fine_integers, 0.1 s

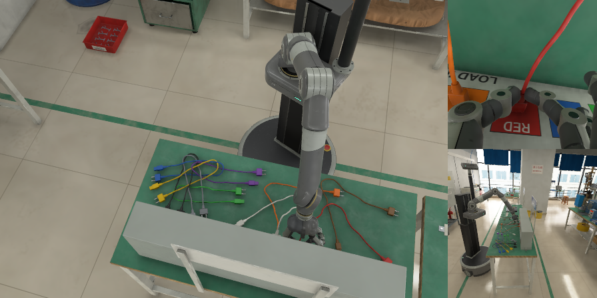R 598 424 864, 30 20 -93, -54 84 0, 3, tips 0 -14 174, 30 95 176, 0 12 177, -30 95 176. Base. Camera 1091 554 2471, -35 -35 -87, -64 77 -5
59799,42372,86361,-7898,26760,1502,254,0,-1418,17435,3034,9532,17624,0,1166,17702,-3034,9491,17603,0,0,0

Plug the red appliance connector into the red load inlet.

60826,42932,86459,-7954,26516,1556,0,0,1981,15381,3034,9502,17642,0,-3856,13987,-3034,9436,17627,-9,0,2
